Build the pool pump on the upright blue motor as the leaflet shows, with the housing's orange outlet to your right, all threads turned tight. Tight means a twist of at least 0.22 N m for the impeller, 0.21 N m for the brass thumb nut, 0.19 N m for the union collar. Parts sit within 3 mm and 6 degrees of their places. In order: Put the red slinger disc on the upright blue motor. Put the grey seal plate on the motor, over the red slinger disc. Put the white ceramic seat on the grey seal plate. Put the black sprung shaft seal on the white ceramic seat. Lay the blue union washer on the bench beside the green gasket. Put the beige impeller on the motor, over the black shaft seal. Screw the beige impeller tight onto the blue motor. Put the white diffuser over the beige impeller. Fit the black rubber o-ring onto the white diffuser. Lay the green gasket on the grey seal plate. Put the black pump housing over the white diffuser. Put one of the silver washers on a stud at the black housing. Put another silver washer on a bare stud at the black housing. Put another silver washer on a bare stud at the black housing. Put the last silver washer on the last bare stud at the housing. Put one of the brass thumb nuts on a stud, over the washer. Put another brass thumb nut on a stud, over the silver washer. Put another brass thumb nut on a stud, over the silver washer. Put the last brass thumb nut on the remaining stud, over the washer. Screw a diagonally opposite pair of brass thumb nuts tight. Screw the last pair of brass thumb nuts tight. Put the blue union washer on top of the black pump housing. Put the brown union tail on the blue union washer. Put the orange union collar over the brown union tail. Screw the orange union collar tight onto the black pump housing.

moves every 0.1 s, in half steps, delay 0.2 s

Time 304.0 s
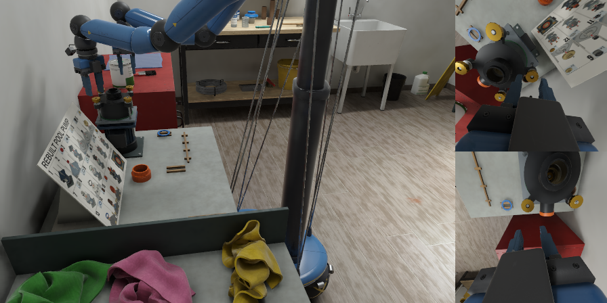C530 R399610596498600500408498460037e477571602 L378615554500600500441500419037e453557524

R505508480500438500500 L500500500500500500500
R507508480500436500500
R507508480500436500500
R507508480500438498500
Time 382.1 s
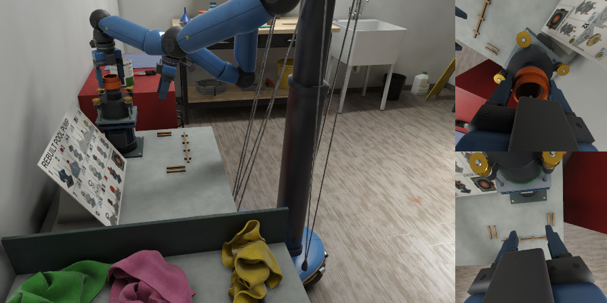C530 R434627580469595492474499597058e517613602 L390613569500600500418500442069e460563532

L500510500500502502500
L500510500
L500510500500500500500
L500510500
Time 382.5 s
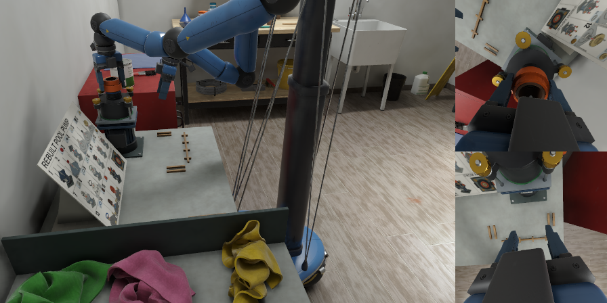C530 R434627580469595492474499597058e517613602 L390616569499600500418499443069e461564532

L500508500
L500504498
hold
R500500500
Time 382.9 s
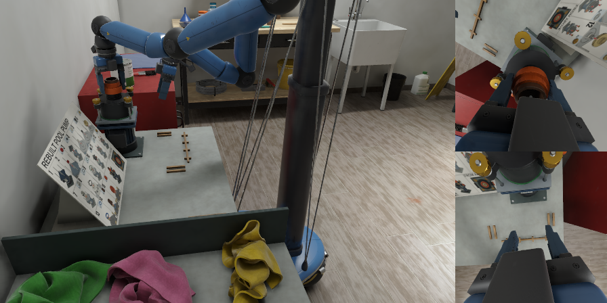C530 R434627580469595492474499597058e517613602 L390618569500600500418500443069e461564532

hold
L500502500500508500500
L500502500500548500500
L500502500500590500500
L500502498500608500500
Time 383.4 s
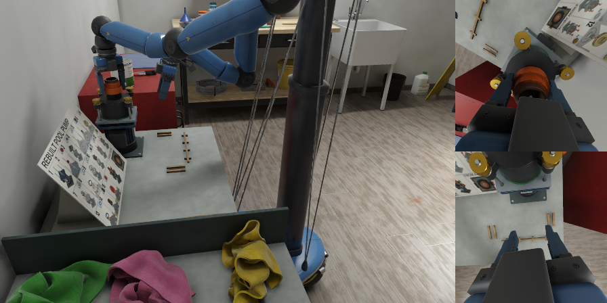C530 R434627580469595492474499597058e518613602 L390618569500600500414500449069e461564532

L500502500500612500500
L500502500500612500500
L502502500500612500500
L502502498498612500500
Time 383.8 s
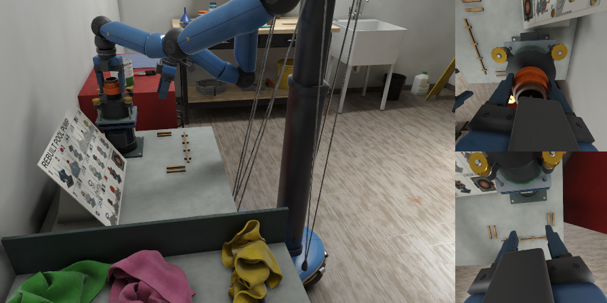C530 R434627580469595492474500597058e518613602 L390618569500600500404500528069e461564532

L502502498498612500500
L502502498498612500500
L504502498498612500500
L504502498498612498500
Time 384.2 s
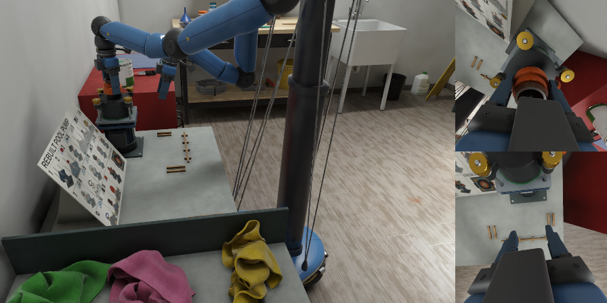C530 R434627580469595492474500597058e518613602 L390618569499600500458500591069e461564532

L504502498498612498500
L504502496498612500500
L504502496498612500500
L504502496498612500500
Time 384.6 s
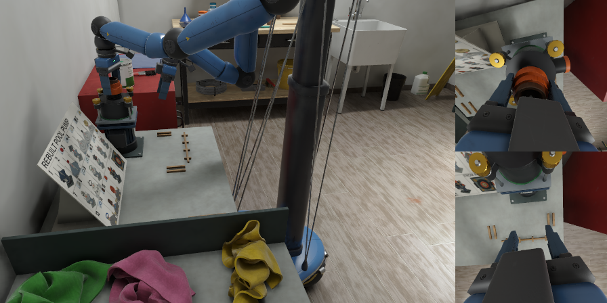C530 R434627580469595492474500597058e518613602 L390618570499600500541500591069e461564532

L504502496498612500500
L502502494498610500500
L502502494498612500500
L502502494498612500500
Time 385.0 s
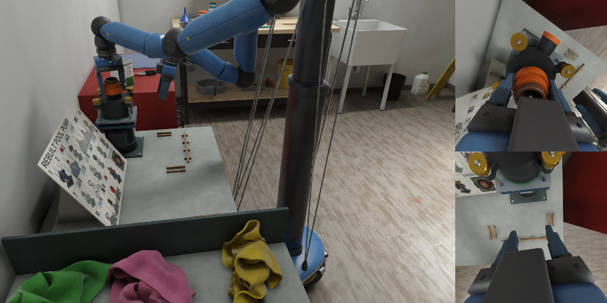C530 R434627580469595492474500597058e518613602 L390618570500600501596500529069e461564532

L502502494498612502500
L500502494498612502500
L500502494498612502500
L500502494498610502500
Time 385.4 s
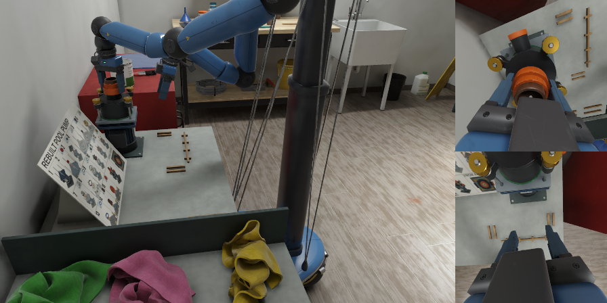C530 R434627580469595492474500597058e518613602 L390618570500600500585500447069e461564532

L500502496498610500500
L498502496500612500500
L498502496500604500500
L498502496500564500500
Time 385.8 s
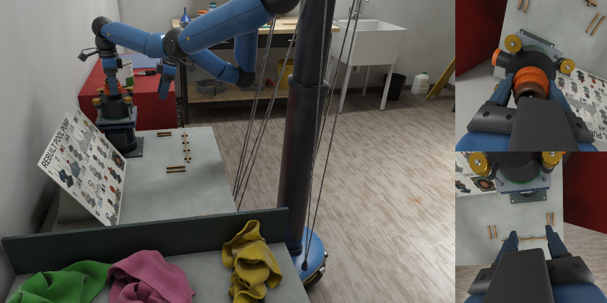C530 R434627580469595492474500597058e518613602 L390618569500600500516500401069e461564532

L498502496500522500500
hold
hold
L500500500500500500500
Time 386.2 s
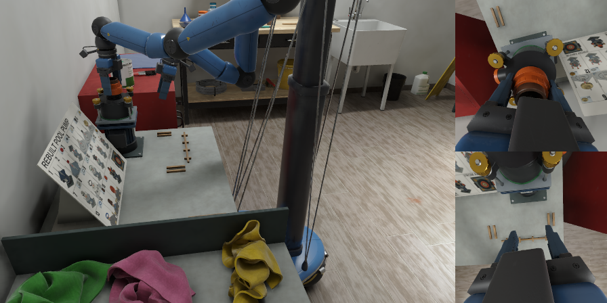C530 R434627580469595492474500597058e518613602 L390618569500600500476500403069e461564532

hold
hold
hold
hold
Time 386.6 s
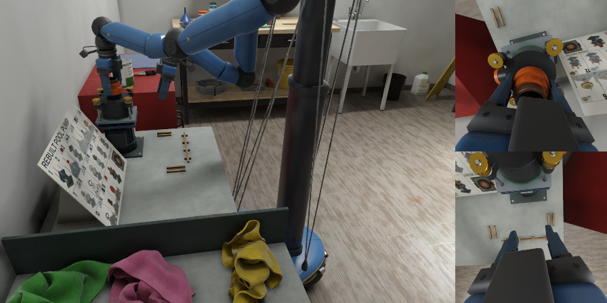C530 R434627580469595492474499597058e517613602 L390618569500600500476500403069e461564532

hold
hold
hold
L500500500500500500510
L500500500500500500508
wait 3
L500498500500470500500
